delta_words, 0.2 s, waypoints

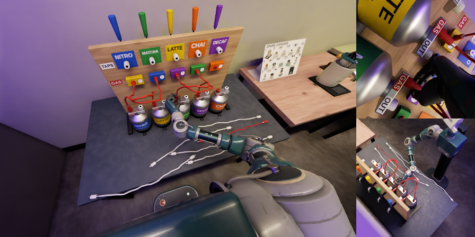R -8 514 493, 39 2 92, -92 0 39, 11, tips 7 36 123, 15 62 125, 0 61 126, -10 43 56, -22 42 51. Base. Head -16 56. Camera 720, 0 83 56, 100 0 0

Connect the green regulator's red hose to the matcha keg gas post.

R down 1 away 1 tipaway 0 close 10t510539479i504477490m505478488r500500500l500500500 B500500500
